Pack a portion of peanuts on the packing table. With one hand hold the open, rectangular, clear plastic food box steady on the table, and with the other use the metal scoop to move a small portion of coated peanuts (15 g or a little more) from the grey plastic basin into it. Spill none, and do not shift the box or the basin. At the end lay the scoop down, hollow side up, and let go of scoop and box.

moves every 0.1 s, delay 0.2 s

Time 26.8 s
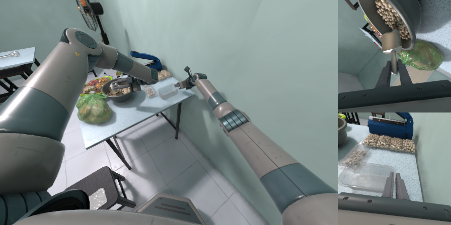C547 R517633448454560565582500557007e571593321 L416606407406532511517574435021e433533349

L515509508512488487500
L516508507513488486500
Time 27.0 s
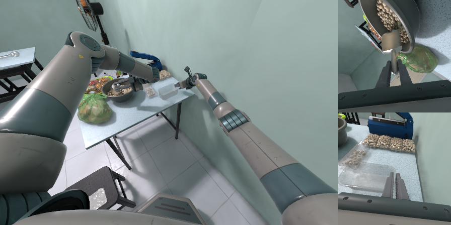C547 R517633448454560565582500557007e571593321 L419608408407537507525576439021e434536350

L516508506514487486500
L514507505515486485500
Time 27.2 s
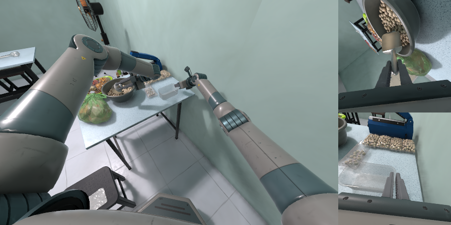C547 R517633448454560565582500557007e571593321 L421610410410542503535578447021e436537350

L513507504516486485500
L512507503516486484500
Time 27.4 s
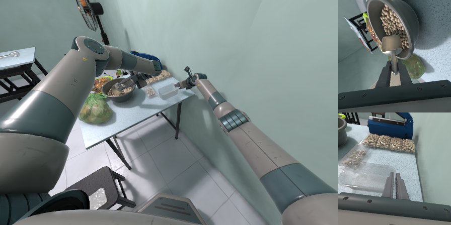C547 R517633448454560565582500557007e571593321 L424611411413549500544579457021e437538350

L512507502516487484500
L510506501517487484500
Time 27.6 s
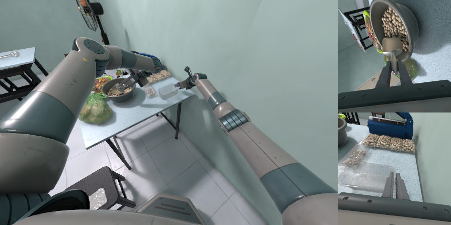C547 R517633448454560565582500557007e571593321 L426612412417555497553579469021e437539350

L511506501517487484500
L509506500517487484500
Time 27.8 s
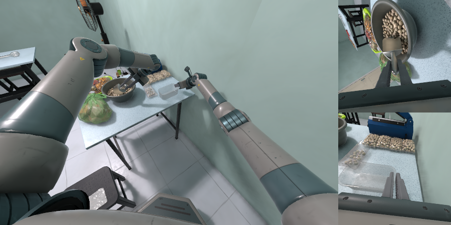C547 R517633448454560565582500557007e571593321 L428614413422562497562577481021e435539350

L509505499517487484500
R500499498 L508505499517488483500
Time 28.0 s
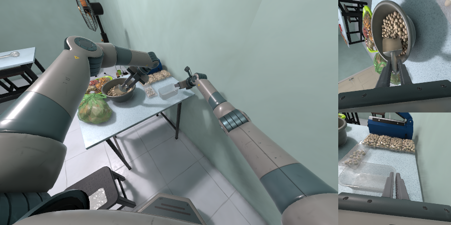C547 R517633448454560565582500557007e571593321 L429615413427569498569573494021e431537350

L507504498518488483500
L507503498518489483500
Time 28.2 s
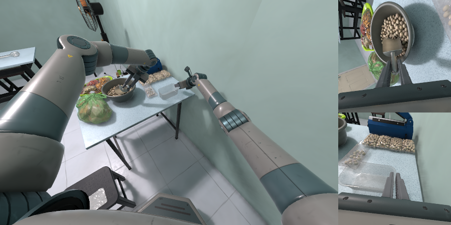C547 R517633448454560565582500557007e571593321 L431616413433574499574567507021e427536349

L506502498518489484500
L506502498518490485500
